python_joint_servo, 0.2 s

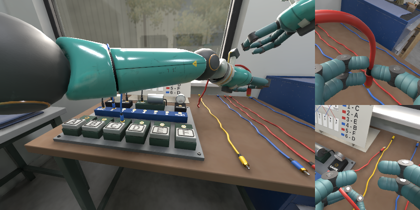R joints 90 90 -80 105 -94 31 -69, 603 -308 283, 75 32 -59, 38 -92 -1, 25, tips 0 -22 129, 12 21 130, -12 20 130. L joints 78 2 -57 56 -109 21 -89, 555 -313 167, 36 -88 -31, -87 -43 23, 3, tips 0 13 130, 12 -5 131, -12 -9 130. Torso joints 480. Base. Head 0 23. Camera 201 0 251, 92 0 -39, 0 -100 0
right.servo_j([1.577, 1.574, -1.391, 1.826, -1.643, 0.544, -1.196])
right.gripper.move(0.025)
right.move_thumb(0.000, -0.022, 0.129)
right.move_index(0.012, 0.021, 0.130)
right.move_middle(-0.012, 0.020, 0.130)
left.servo_j([1.356, 0.032, -1.000, 0.984, -1.910, 0.362, -1.553])
left.gripper.move(0.003)
left.move_thumb(0.000, 0.013, 0.130)
left.move_index(0.012, -0.005, 0.131)
left.move_middle(-0.012, -0.009, 0.130)
torso.move(0.480)
base.move(0.000, 0.000, 0.000)
head.move(0.000, 0.402)

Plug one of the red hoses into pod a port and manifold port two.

right.gripper.move(0.026)
right.move_thumb(0.000, -0.022, 0.130)
right.move_middle(-0.012, 0.021, 0.130)
left.servo_j([1.356, 0.032, -1.000, 0.984, -1.911, 0.362, -1.552])
left.gripper.move(0.000)
left.move_thumb(0.000, 0.001, 0.123)
left.move_index(0.012, 0.004, 0.125)
left.move_middle(-0.012, 0.000, 0.126)
